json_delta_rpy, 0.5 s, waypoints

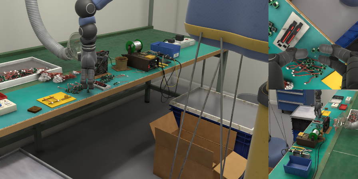R 722 64 31, 6 -8 -100, -65 75 -10, 24, tips 0 -24 158, 15 23 160, -15 23 160. Camera -361 927 574, 63 -68 -37, -72 -69 4

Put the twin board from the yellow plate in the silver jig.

{"arm": {"position": {"x": 6.8, "y": 11.0, "z": -7.5}, "rotation": {"roll": 5.8, "pitch": 5.2, "yaw": -18.2}, "thumb": {"thumb_x": 0.0, "thumb_y": 0.3, "thumb_z": 0.0}, "index": {"index_x": 0.0, "index_y": -0.4, "index_z": -0.1}, "middle": {"middle_x": 0.0, "middle_y": -0.4, "middle_z": -0.1}}}
